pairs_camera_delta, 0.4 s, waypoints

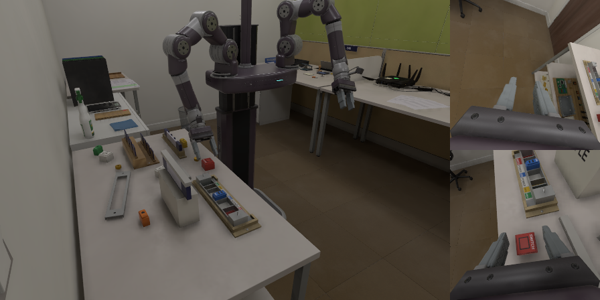R -77 21 1171, 31 91 -26, -91 20 -37, 68. L 541 -194 1213, 2 95 -32, -94 -9 -33, 35. Base. Camera 606, -2 -89 -45

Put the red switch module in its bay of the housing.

R: position x=+3 y=+22 z=+13 rotation rx=+0.0 ry=-0.4 rz=-0.2 | L: position x=+0 y=+0 z=+0 | base forward=+0 left=+0 turn_left=+0.0
